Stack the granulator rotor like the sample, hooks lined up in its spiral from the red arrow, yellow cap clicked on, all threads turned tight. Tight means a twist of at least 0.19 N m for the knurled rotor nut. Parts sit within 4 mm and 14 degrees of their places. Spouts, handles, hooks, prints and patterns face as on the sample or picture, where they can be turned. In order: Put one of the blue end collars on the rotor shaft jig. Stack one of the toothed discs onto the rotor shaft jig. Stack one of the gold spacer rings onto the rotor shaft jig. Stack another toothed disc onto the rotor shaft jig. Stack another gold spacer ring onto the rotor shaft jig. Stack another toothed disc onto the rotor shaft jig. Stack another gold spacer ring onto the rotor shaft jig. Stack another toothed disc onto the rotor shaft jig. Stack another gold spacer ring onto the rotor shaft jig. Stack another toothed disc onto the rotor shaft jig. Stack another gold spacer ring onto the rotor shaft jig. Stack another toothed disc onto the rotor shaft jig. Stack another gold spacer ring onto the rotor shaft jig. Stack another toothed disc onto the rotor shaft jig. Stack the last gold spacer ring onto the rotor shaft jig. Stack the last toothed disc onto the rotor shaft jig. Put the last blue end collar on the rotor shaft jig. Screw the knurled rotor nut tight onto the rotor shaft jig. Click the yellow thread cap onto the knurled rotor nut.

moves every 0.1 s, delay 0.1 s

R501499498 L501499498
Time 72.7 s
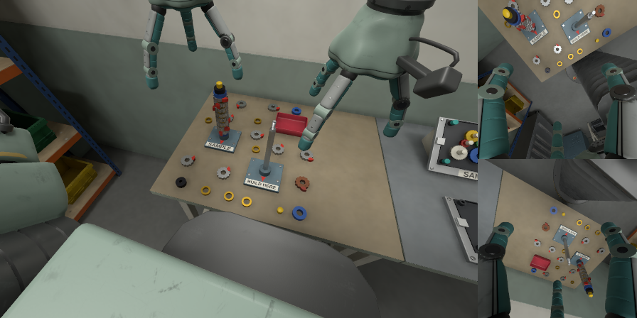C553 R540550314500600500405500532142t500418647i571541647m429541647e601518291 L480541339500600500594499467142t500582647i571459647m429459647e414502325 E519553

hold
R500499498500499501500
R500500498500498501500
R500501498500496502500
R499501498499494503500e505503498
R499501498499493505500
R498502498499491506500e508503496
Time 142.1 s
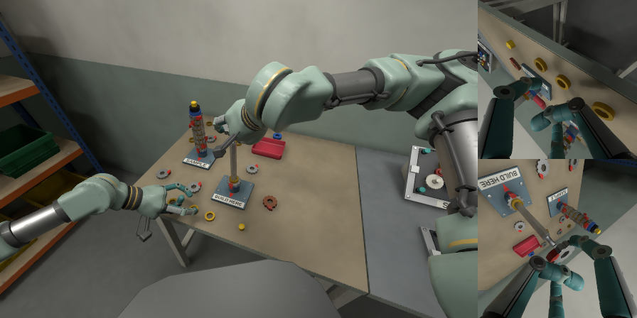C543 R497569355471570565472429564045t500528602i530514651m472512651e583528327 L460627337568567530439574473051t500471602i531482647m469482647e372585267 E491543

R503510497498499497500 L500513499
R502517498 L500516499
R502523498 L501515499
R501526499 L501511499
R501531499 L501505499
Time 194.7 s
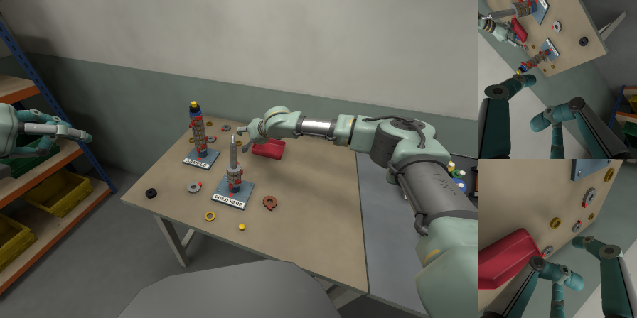C543 R507617414471567568473426562050t500528602i531518647m469518647e575562331 L404560333537570561464571439065t500472602i540477647m459476647e356544237 E491543

R481527519501507500500 L487492497
R490519511
R497509504
R500502501500501500500
R501500499500501500500
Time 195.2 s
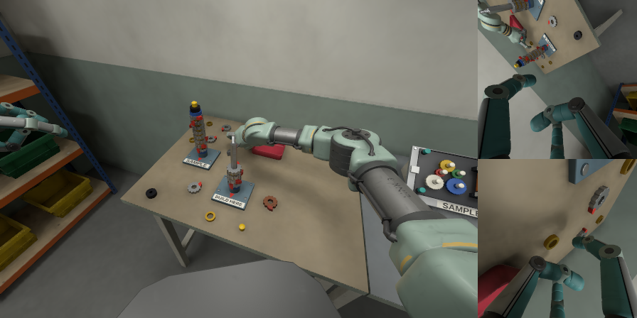C543 R500627421476567570478426563050t500528602i531518647m469518647e564568332 L399557332536571561464571439065t500472602i540477647m459476647e356544236 E491543

hold
hold
R501498499
hold
L502498499
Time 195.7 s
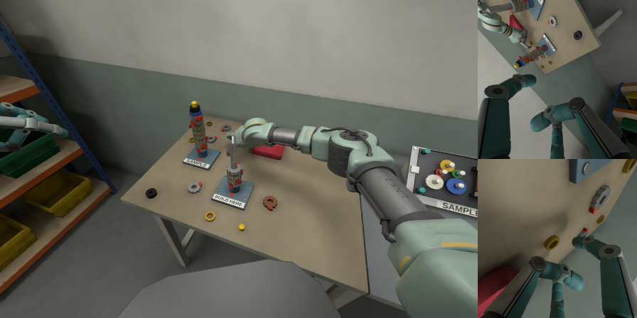C543 R500627421476567570478426563050t500528602i531518647m469518647e563568332 L399557333536571561464571439065t500472602i540477647m459476647e356544236 E491543

L503498499
hold
hold
hold
hold
R501503498
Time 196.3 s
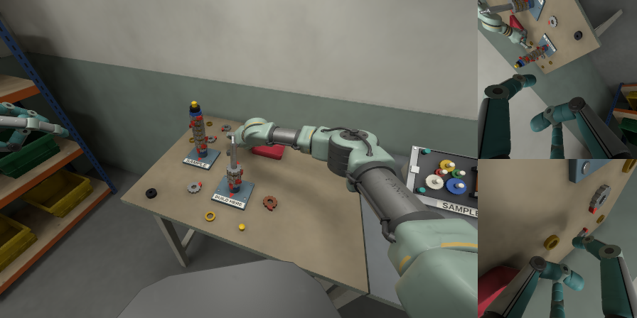C543 R500627421476567570478426563050t500528602i531518647m469518647e563568332 L400557333536571561464571439065t500472602i540477647m459476647e356544236 E491543

R502508498
R502514498
R502516498
R501514498
R501510498
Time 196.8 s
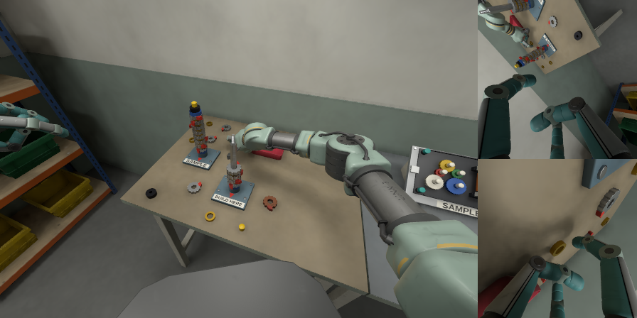C543 R500633421476567570478426564050t500528602i531518647m469518647e562572332 L400557333536571561464571439065t500472602i540477647m459476647e356544236 E491543

hold
R501501498
hold
hold
hold
